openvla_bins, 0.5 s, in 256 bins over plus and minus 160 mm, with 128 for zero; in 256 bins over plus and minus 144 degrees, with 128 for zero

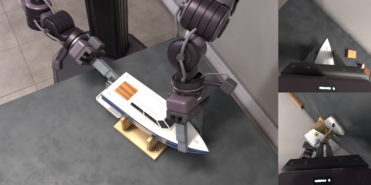R -67 -40 861, 72 68 -11, 23 -9 97, 7. L 115 106 742, 9 91 40, -59 37 -72, 56. Camera 781, 1 -53 -85

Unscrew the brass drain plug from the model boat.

128 128 130 90 92 134 0 128 128 128 128 128 128 115
